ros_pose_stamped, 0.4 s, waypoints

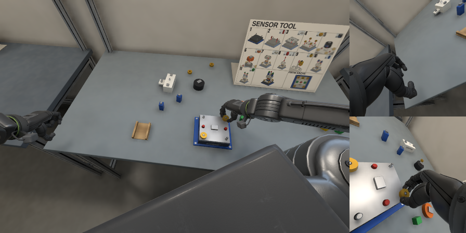R 335 -355 65, 1 1 -100, 100 9 1, 19, tips 13 23 104, 21 54 106, 5 55 105, -9 36 47, -18 35 43. L 491 257 132, 0 0 -100, -92 40 0, 20, tips 14 -17 90, 14 -62 92, 5 -36 62, -9 -34 55, -18 -32 50. Base. Head -23 57. Camera 116 -27 583, 50 -21 -84, -39 -92 0
right_pose: {position: {x: 0.3354, y: -0.3546, z: 0.0647}, orientation: {x: -0.676, y: -0.737, z: -0.006, w: 0.001}}
right_gripper: {position: 0.0188}
right_thumb: {thumb_x: 0.0129, thumb_y: 0.0234, thumb_z: 0.1043}
right_index: {index_x: 0.0207, index_y: 0.0544, index_z: 0.1056}
right_middle: {middle_x: 0.0053, middle_y: 0.0551, middle_z: 0.1052}
right_ring: {ring_x: -0.0086, ring_y: 0.0358, ring_z: 0.0470}
right_little: {little_x: -0.0182, little_y: 0.0354, little_z: 0.0428}
left_pose: {position: {x: 0.4913, y: 0.2567, z: 0.1317}, orientation: {x: -0.547, y: 0.837, z: -0.001, w: 0.000}}
left_gripper: {position: 0.0196}
left_thumb: {thumb_x: 0.0137, thumb_y: -0.0169, thumb_z: 0.0901}
left_index: {index_x: 0.0139, index_y: -0.0620, index_z: 0.0916}
left_middle: {middle_x: 0.0053, middle_y: -0.0363, middle_z: 0.0620}
left_ring: {ring_x: -0.0085, ring_y: -0.0340, ring_z: 0.0552}
left_little: {little_x: -0.0180, little_y: -0.0324, little_z: 0.0496}
base: {forward: 0.0000, left: 0.0000, turn_left: 0.000}
head: {pan: -0.399, tilt: 0.998}

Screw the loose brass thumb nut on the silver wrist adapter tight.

right_pose: {position: {x: 0.3359, y: -0.3557, z: 0.0643}, orientation: {x: -0.669, y: -0.743, z: -0.002, w: 0.000}}
right_gripper: {position: 0.0209}
right_thumb: {thumb_x: 0.0129, thumb_y: 0.0223, thumb_z: 0.1043}
right_index: {index_x: 0.0207, index_y: 0.0556, index_z: 0.1056}
right_middle: {middle_x: 0.0038, middle_y: 0.0563, middle_z: 0.1053}
right_ring: {ring_x: -0.0086, ring_y: 0.0348, ring_z: 0.0470}
right_little: {little_x: -0.0178, little_y: 0.0354, little_z: 0.0427}
left_pose: {position: {x: 0.4913, y: 0.2565, z: 0.1317}, orientation: {x: -0.547, y: 0.837, z: 0.000, w: 0.001}}
left_gripper: {position: 0.0203}
left_thumb: {thumb_x: 0.0136, thumb_y: -0.0161, thumb_z: 0.0906}
left_index: {index_x: 0.0146, index_y: -0.0618, index_z: 0.0913}
left_middle: {middle_x: 0.0053, middle_y: -0.0363, middle_z: 0.0622}
left_ring: {ring_x: -0.0086, ring_y: -0.0340, ring_z: 0.0550}
left_little: {little_x: -0.0175, little_y: -0.0324, little_z: 0.0490}
